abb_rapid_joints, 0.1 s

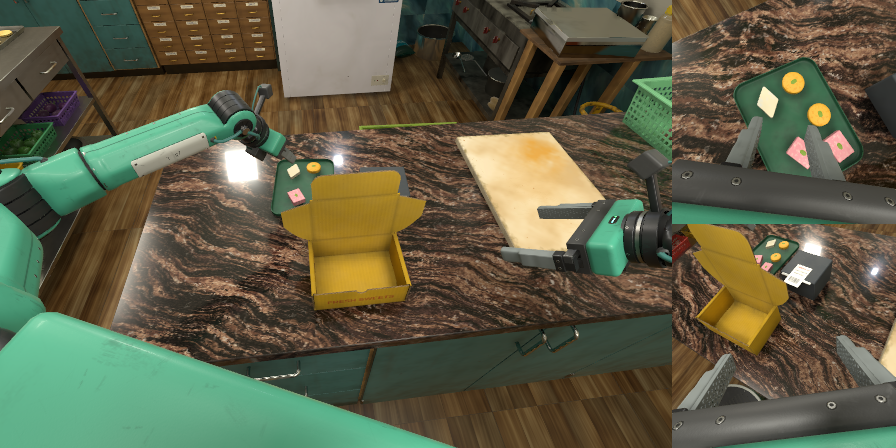R joints 38 61 -36 130 -99 58 -5, 506 -177 1174, 38 67 -64, 87 -50 -1, 110. L joints 58 55 -64 93 -119 58 20, 715 340 1045, 54 -16 -83, -30 -95 -1, 47. Torso joints 786. Base. Head 17 51. Camera 127 22 1572, 60 18 -78, 29 -96 0
T_ROB_R: MoveAbsJ [38.4,61.4,-36.2,130.1,-99.2,58.4,-5.1], vmax, fine, tool0;
T_ROB_R: g_MoveTo 110.0;
T_ROB_L: MoveAbsJ [58.1,54.7,-63.8,93.1,-119.3,57.7,19.7], vmax, fine, tool0;
T_ROB_L: g_MoveTo 46.7;
Set_torso [786.2];
Set_base [0.0,0.0,0.0];
Set_head [16.7,50.8];

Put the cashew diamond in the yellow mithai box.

T_ROB_R: MoveAbsJ [38.3,61.5,-36.2,130.1,-99.1,58.3,-5.1], vmax, fine, tool0;
T_ROB_L: MoveAbsJ [60.1,49.4,-65.2,80.4,-111.3,58.8,4.0], vmax, fine, tool0;
